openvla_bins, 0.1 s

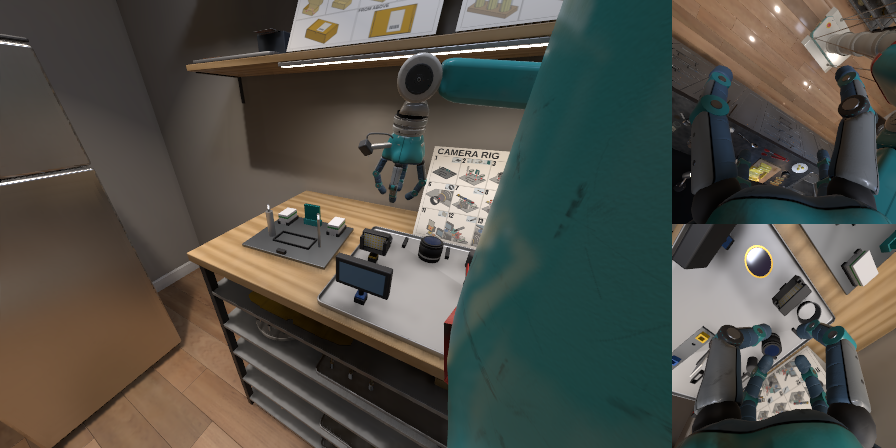R 134 -72 501, -2 80 60, 42 -54 73, 42, tips 0 -27 123, 28 0 123, 0 28 123, -27 0 123. L -447 -72 -375, 0 88 47, 57 -39 72, 126, tips 0 73 123, 73 0 123, 0 -73 123, -73 0 123. Base. Head -55 28. Camera 387, 0 -88 -47

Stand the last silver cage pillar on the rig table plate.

149 128 128 129 150 138 85 128 128 128 128 128 128 128 128 128 128 128 128 128 128 128 128 128 128 255 128 128 128 128 128 128 128 128 128 128 128 128 128 128 128 128 128
